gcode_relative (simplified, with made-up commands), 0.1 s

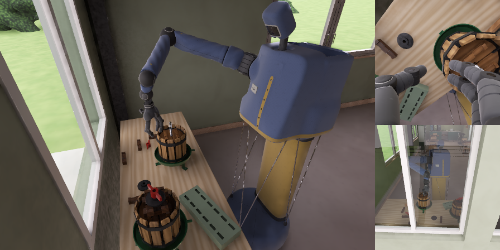R 726 -243 340, -8 1 -100, -77 -63 5, 42, tips 0 -33 176, 15 31 178, -15 31 178. Base. Camera 890 893 1095, -27 -80 -54, -94 34 -4

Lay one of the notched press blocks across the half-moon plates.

G91 G1 X12.5 Y15.7 Z-13.3 A0.1 B-0.4 C2.6 S41.7
